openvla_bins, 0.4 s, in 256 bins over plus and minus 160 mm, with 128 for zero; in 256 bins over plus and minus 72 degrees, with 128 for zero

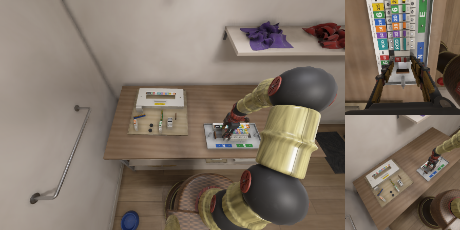R 367 117 940, 1 55 84, 2 84 -55, 56. Base. Camera 1759, 0 -54 -84

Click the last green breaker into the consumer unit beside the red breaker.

113 118 115 128 128 128 108 128 128 128
